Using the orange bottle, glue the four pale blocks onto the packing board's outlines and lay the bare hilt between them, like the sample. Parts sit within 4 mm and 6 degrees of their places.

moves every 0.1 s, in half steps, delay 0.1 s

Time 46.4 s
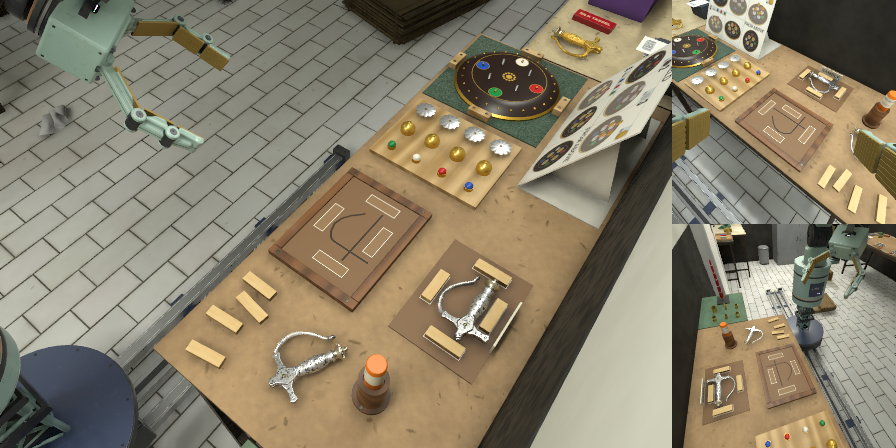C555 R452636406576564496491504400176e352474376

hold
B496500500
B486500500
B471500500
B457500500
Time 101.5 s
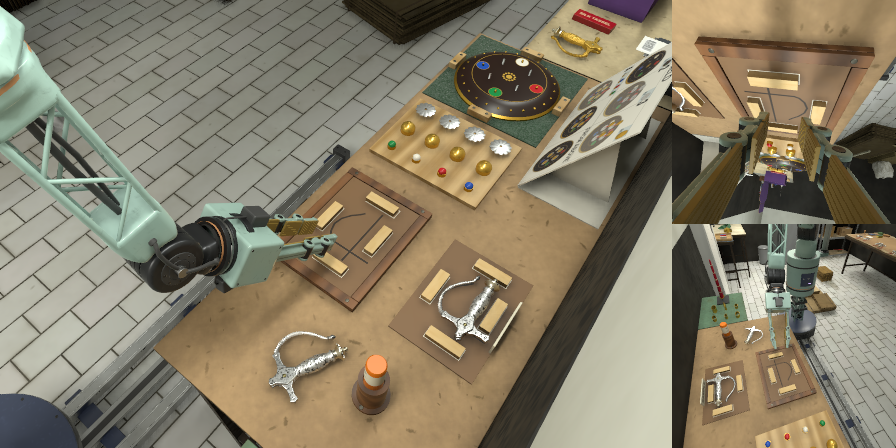C555 R491697380559563550432506573042e409530331

R481504393492520497500
R481502393492520497500
R481502393492520497500
R479504393492520497500
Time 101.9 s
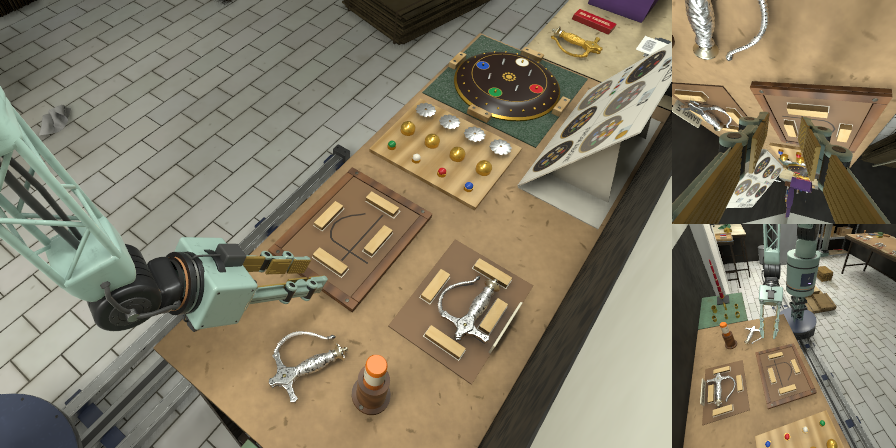C555 R486697358567563539442511581042e409528322

R478506394492520497500
R482510397492520497500
R483514403492518497500
R486516420492516499500
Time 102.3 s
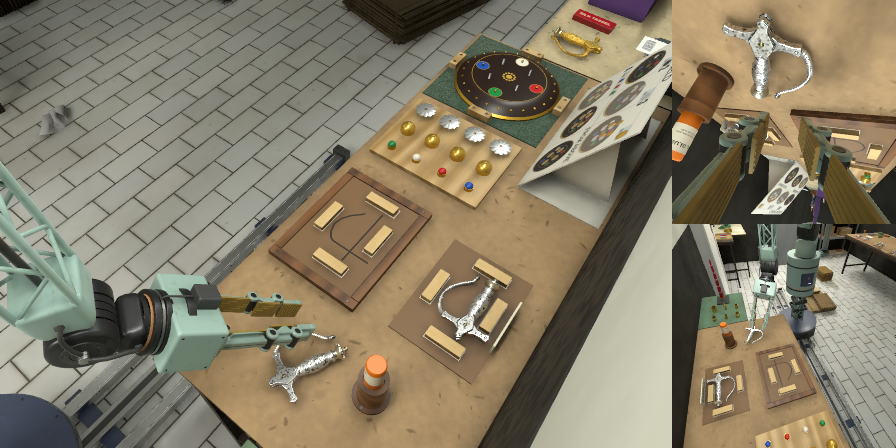C555 R482698337573562528454516587042e410527313

R490514441494512499500
R494510468496508499500
R497508485
hold
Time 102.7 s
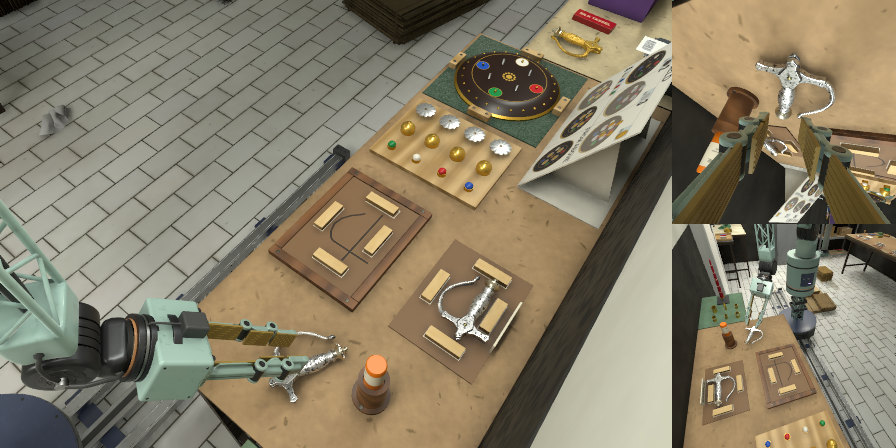C555 R480700326575562522459518589042e412530308

hold
hold
R512508502
R522516504
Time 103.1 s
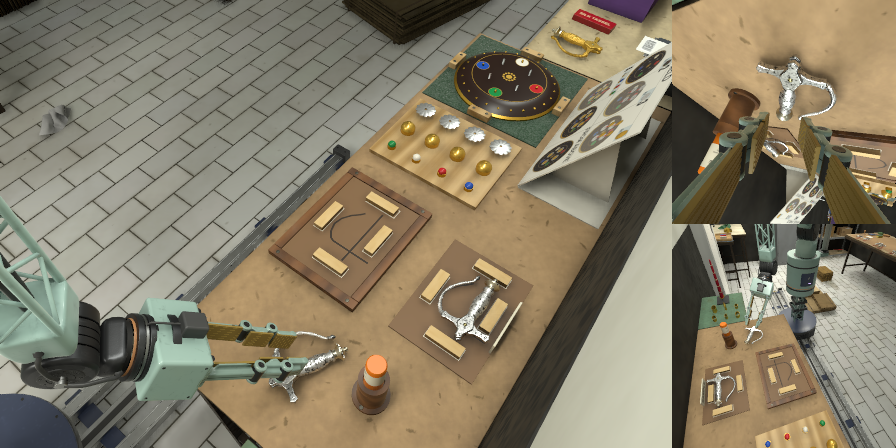C555 R480701326575562521460519590042e412530308

R533528506
R535534506
R530536505
R516534503
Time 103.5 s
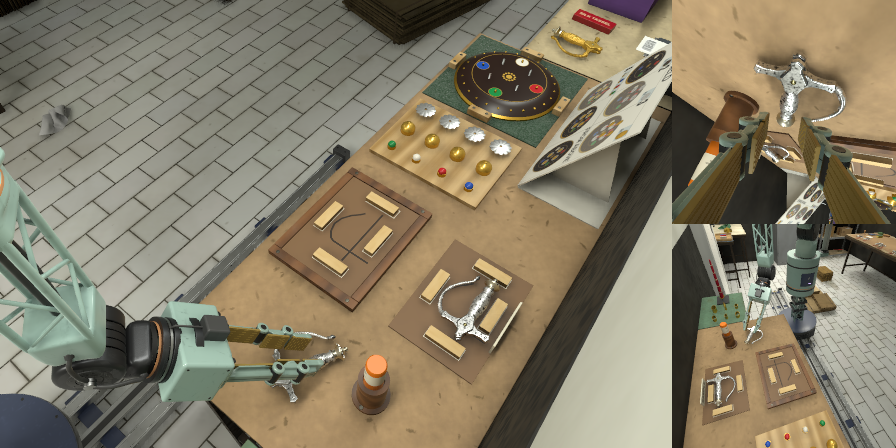C555 R487707327575563521460519590042e416535309

R506528501
R502526500500500500470
R498516502
R500508500
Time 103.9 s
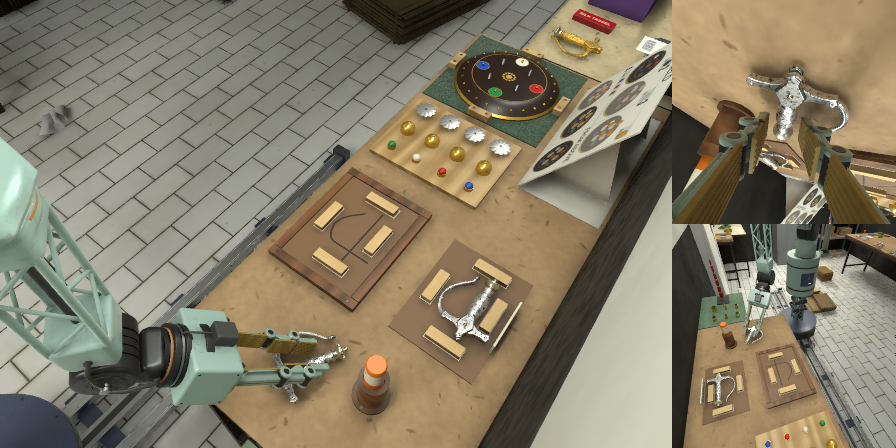C555 R488713327575563521460519590042e420541309

hold
R500500500
hold
hold
hold
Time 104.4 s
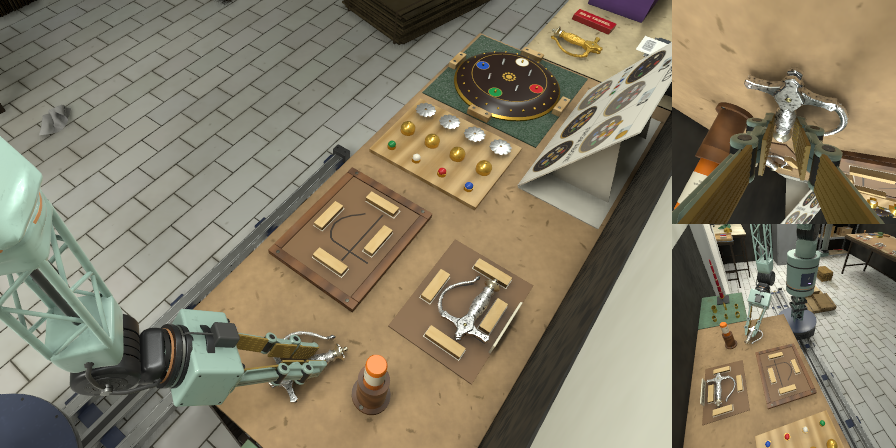C555 R488713327575562521460519590026e420542310

hold
R500484500
R500464502
R503438509500498500500
R508424522500494500500
R521438555500488500500
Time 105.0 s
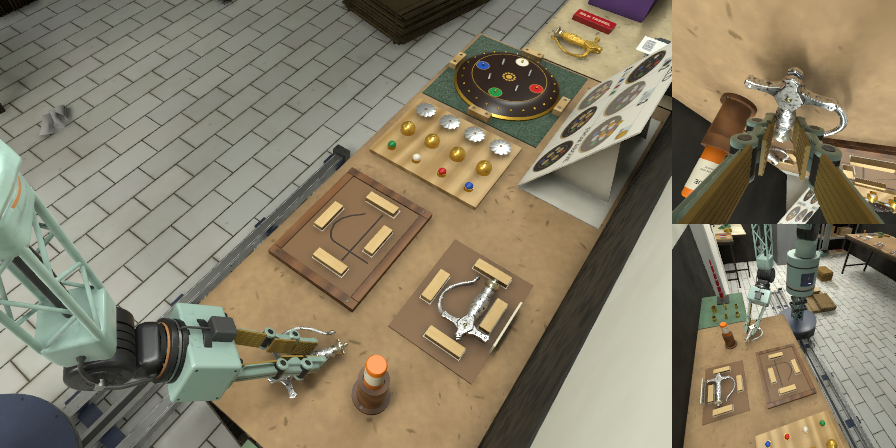C555 R489706328575562521460519590026e416536310

R531466585500484500500
R538490602500482500500
R538496604500480498500
R538498602500478498500
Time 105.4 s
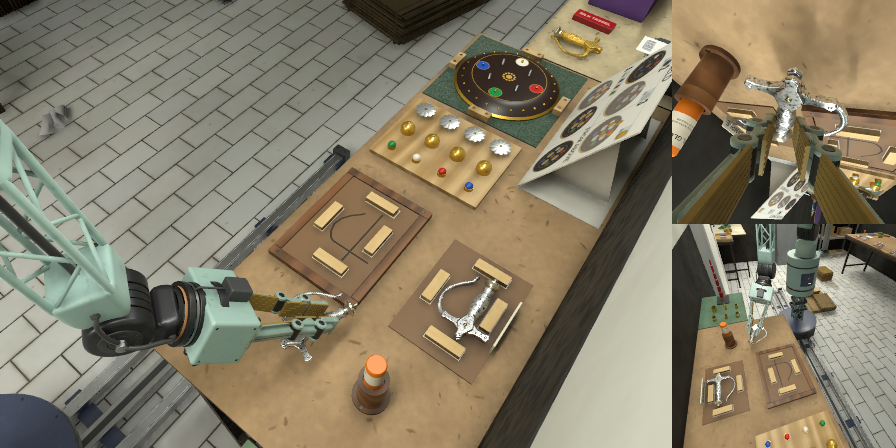C555 R495698344572563528451519585026e411529317

R540502605502478498500
R536502604502478498500
R536502604502478500500
R538502604502478500500
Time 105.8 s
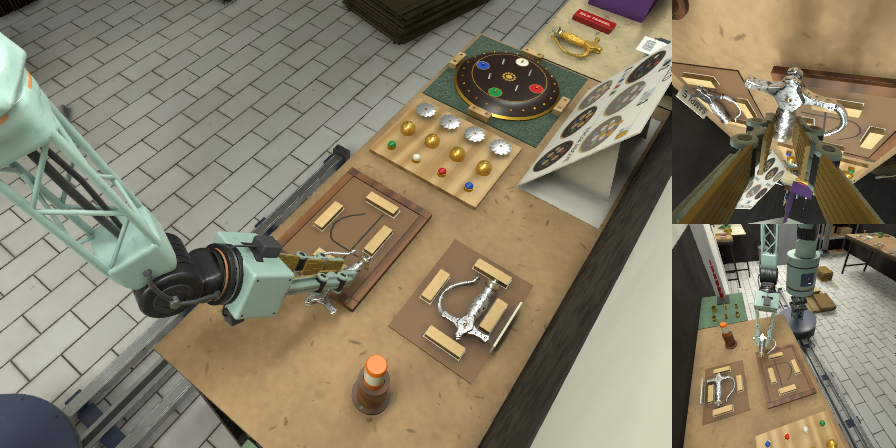C555 R503698365568563538439519577026e411532326

R538502602502478498500
R535512596502480498500
R531522587502482498500
R523526563502486498500
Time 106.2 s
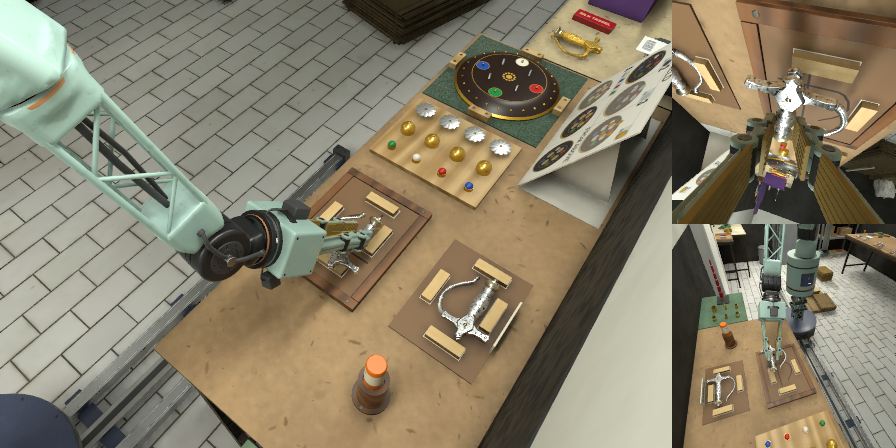C555 R510699387561563548428519567026e413537334

R513522539502492498500
R505514517502496498500
hold
hold
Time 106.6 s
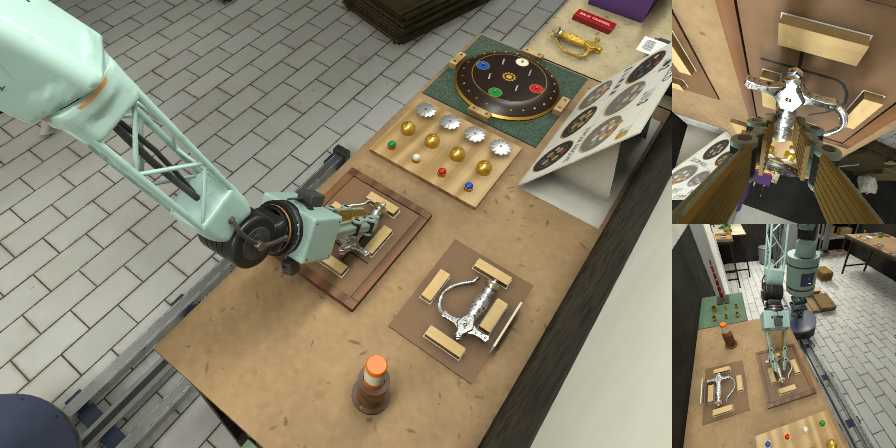C555 R514704396558563552424519562026e416544338

hold
R500512502
R500522502
R500524502
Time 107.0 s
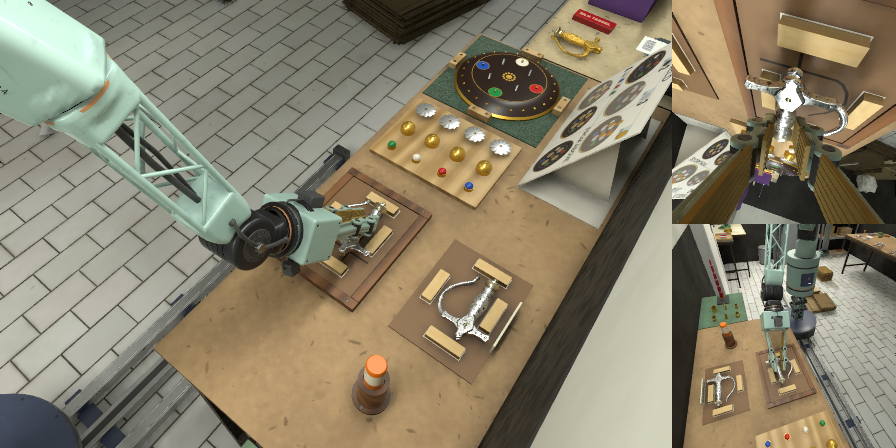C555 R514704396558563552424519562026e416545338

R500518500
R500514500
R500514500
hold
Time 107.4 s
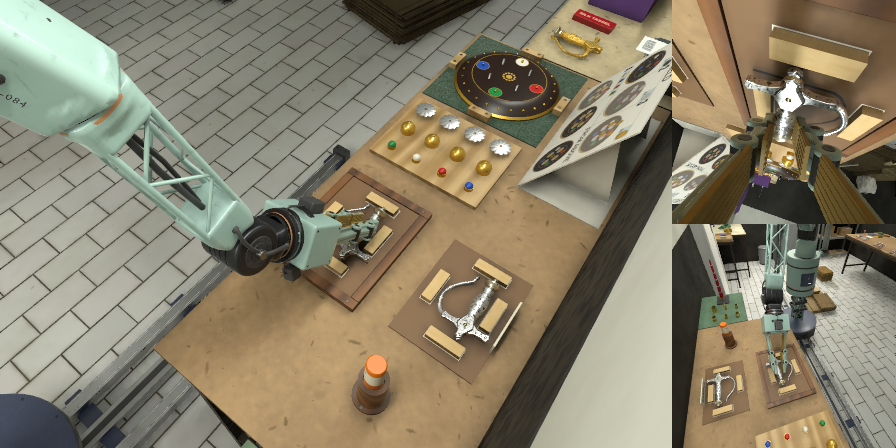C555 R514709397558562552424519562026e418548339

hold
hold
R500500500500500500510
hold
hold
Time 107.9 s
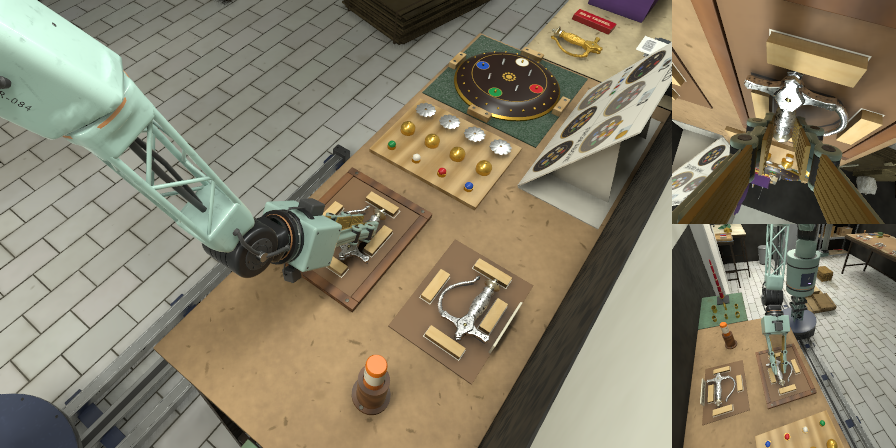C555 R514710397558562552424519562026e419549339

hold
hold
hold
R500492500
R500476500
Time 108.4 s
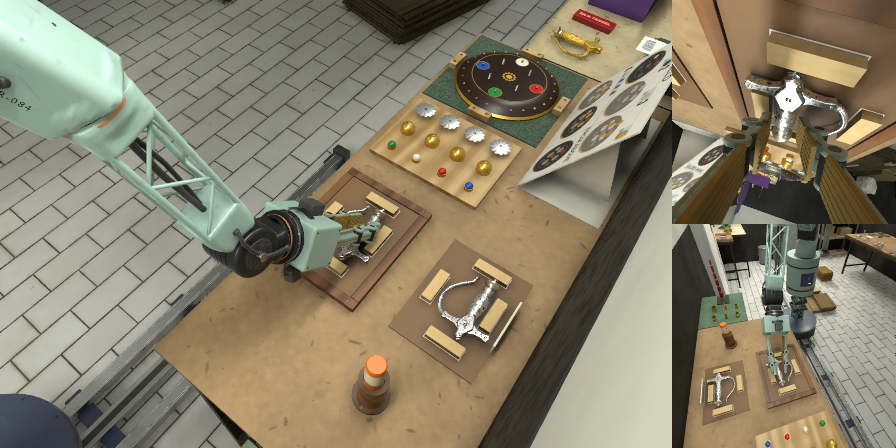C555 R514710397558562552424519562036e419549339

R495454495500500500540
R484432485500500500540
R469420470500498500540
R449426454500498500540
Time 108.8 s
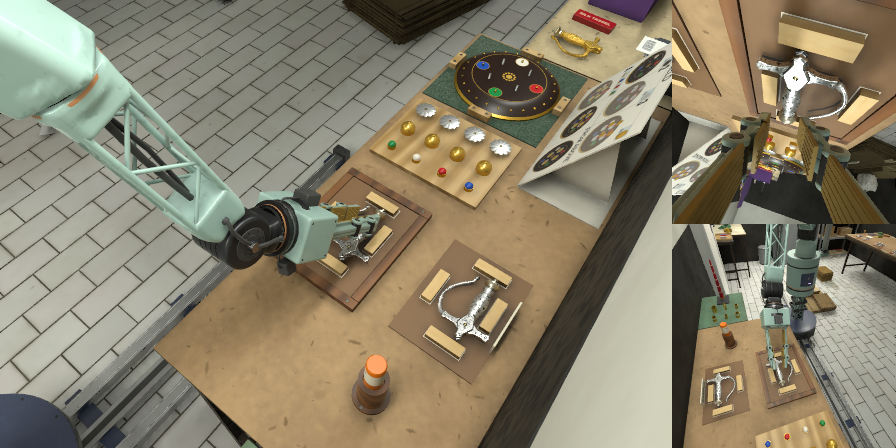C555 R512699395559562552424519562045e415542337

R439438444500498502540
R437446444500500502534
R448456452
R461470467
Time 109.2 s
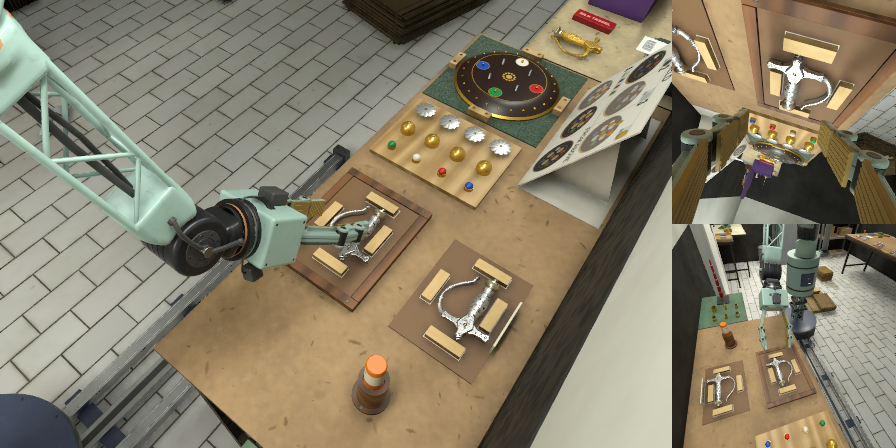C555 R500686383559562552424520562099e406526329

R477482480
hold
hold
hold
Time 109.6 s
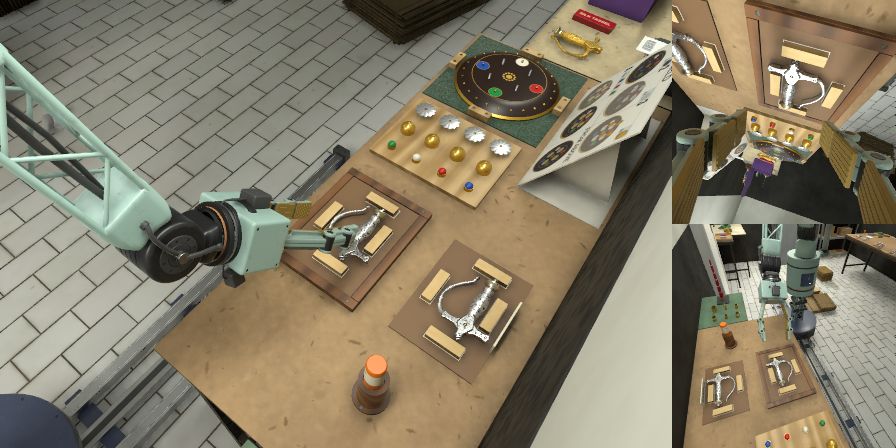C555 R495682380558562552424519562100e402520326

hold
hold
hold
hold
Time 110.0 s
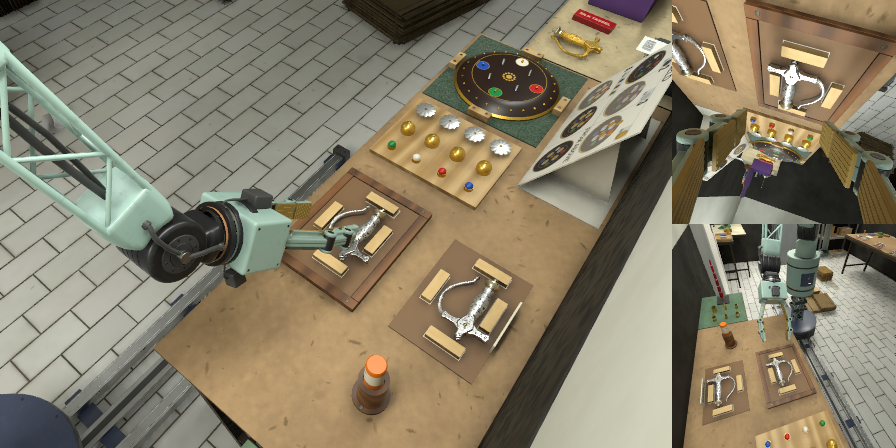C555 R495683380558562552424519562100e402520326

hold
hold
hold
hold
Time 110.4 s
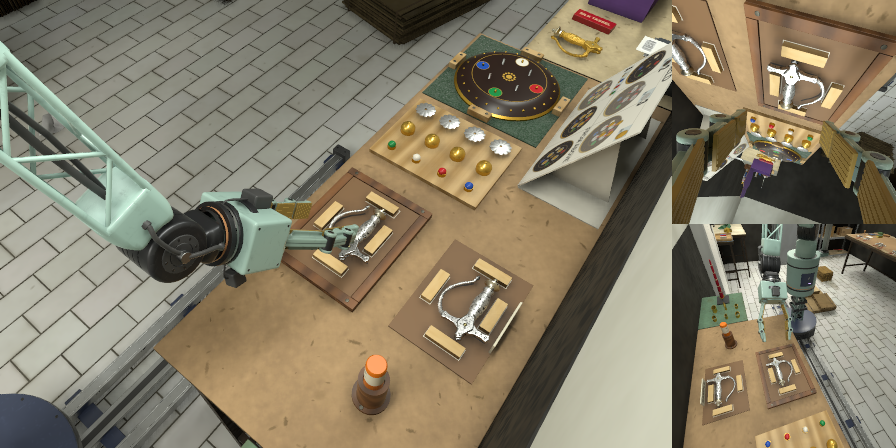C555 R495683380558562552424519562100e402520326

hold
hold
hold
hold
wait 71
done
